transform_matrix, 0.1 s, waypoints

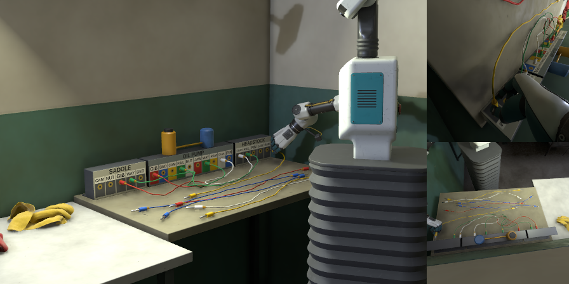R 415 -701 871, 53 -59 -61, 46 80 -37, 2, tips 15 35 124, 15 60 126, 7 44 66, -10 42 59, -22 41 54. Base. Camera -96 1880 1442, 29 -94 -20, -95 -30 -1
matrix: -0.713 0.462 0.527 0.415 0.086 0.804 -0.588 -0.701 -0.696 -0.374 -0.613 0.871; gripper: 0.002; thumb: 0.015 0.035 0.124; index: 0.015 0.060 0.126; middle: 0.007 0.044 0.066; ring: -0.010 0.042 0.059; little: -0.022 0.041 0.054
base: 0.000 0.000 0.000

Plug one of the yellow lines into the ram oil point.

matrix: -0.738 0.427 0.522 0.415 0.042 0.802 -0.596 -0.702 -0.673 -0.418 -0.610 0.870; gripper: 0.000; thumb: 0.016 0.042 0.122; index: 0.017 0.051 0.124; ring: -0.010 0.041 0.059; little: -0.021 0.041 0.053
